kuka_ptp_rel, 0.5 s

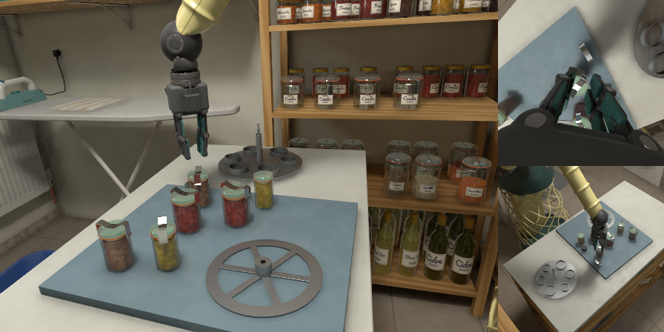R joints 134 4 -4 95 0 -39 59, 800 -288 152, 1 0 -100, -90 -43 -1, 27. Torso joints 628. Base. Camera 614 481 410, 7 -93 -37, -100 -6 -6

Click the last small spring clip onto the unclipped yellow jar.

PTP_REL {A1 0.70, A2 4.87, A3 3.11, A4 -2.06, A5 -8.28, A6 -2.95, A7 -14.98}
SET_torso({t1 -0.9})
